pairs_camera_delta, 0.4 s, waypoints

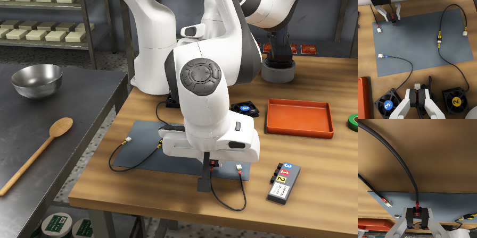R 74 93 896, 13 59 80, -98 -6 21, 12. L 75 -85 1028, -15 98 12, -93 -18 33, 4. Camera 614, -4 -83 -56

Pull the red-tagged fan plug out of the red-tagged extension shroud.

R: position x=+10 y=+23 z=-8 rotation rx=-9.4 ry=-4.6 rz=+0.5 grip=-12 | L: position x=+5 y=-10 z=+11 rotation rx=+1.2 ry=-1.3 rz=-1.6 grip=-4
